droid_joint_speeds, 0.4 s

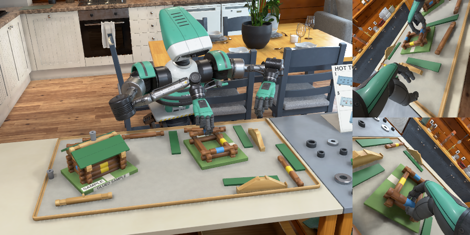R joints 105 38 -71 119 57 -102 77, 531 -68 892, 0 -2 -100, 100 -9 1, 15, tips 15 31 124, 23 61 125, 6 61 125, -10 43 56, -22 42 51. L joints 90 75 -51 119 100 -73 -9, 501 220 908, 2 1 -100, -62 78 0, 32, tips 15 -23 124, 24 -70 125, 6 -70 125, -10 -40 66, -22 -39 59. Torso joints 104. Base. Camera 1822 -694 1627, -85 32 -42, 37 93 -4

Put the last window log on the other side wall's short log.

[-0.03, 0.04, 0.02, 0.02, 0.01, 0.04, 0.01, 1.00, 0.000, 0.000, 0.000, 0.000, 0.000, 0.000, 0.000, 0.000, 0.000, 0.000, 0.000, 0.000, 0.000, 0.000, 0.000, 0.00, 0.00, 0.00, 0.00, 0.00, 0.00, 0.00, 0.66, 0.000, 0.000, 0.000, 0.000, 0.000, 0.000, 0.000, 0.000, 0.000, 0.000, 0.000, 0.000, 0.000, 0.000, 0.000, 0.000, 0.000, 0.000, 0.000]
